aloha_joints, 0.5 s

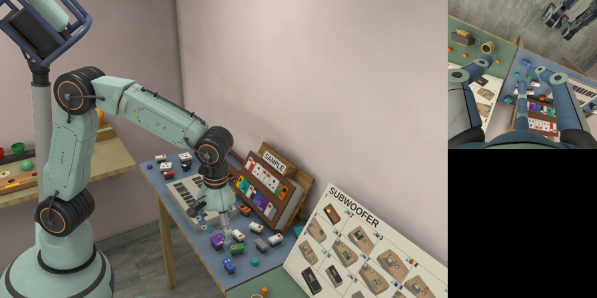R joints 40 3 102 7 67 -132, 324 -257 1029, 0 0 -100, 0 100 0, 49, tips 0 -62 146, 15 9 147, -15 9 147. Torso joints 177. Base. Camera 60 -991 1735, 31 80 -51, 93 -38 -2
[0.695, 0.051, 1.775, 0.130, 1.175, -2.307, 0.34, 0.000, -0.062, 0.146, 0.015, 0.009, 0.147, -0.015, 0.009, 0.147, 0.177, 0.000, 0.000, 0.000]

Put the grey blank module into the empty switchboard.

[0.575, 0.090, 1.677, 0.107, 1.219, -2.229, 0.34, 0.000, -0.062, 0.146, 0.015, 0.009, 0.147, -0.015, 0.009, 0.147, 0.177, 0.000, 0.000, 0.000]
